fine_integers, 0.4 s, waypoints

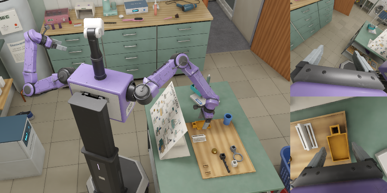R 296 -575 43, -8 15 -99, 87 48 0, 82. L 316 452 419, 61 -50 -62, -57 -82 10, 94. Base. Camera -881 -658 1419, 65 28 -70, 36 -93 -3
29555,-57518,4338,-15180,-25776,-1326,8236,31591,45189,41896,24518,-7004,11414,9400,0,0,0

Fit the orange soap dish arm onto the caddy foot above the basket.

29578,-57548,2659,-15292,-25649,-1283,8236,31563,45151,41875,24518,-7001,11416,9400,9,0,2
